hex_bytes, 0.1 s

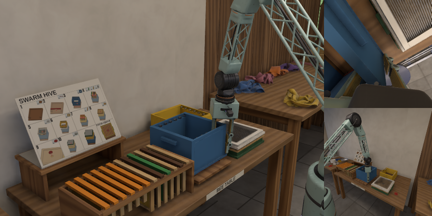R 276 787 1635, -4 100 0, 100 4 7, 45. Base. Camera 874, 0 34 94, 100 1 0

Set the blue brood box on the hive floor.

800800800800800800AAC800800800
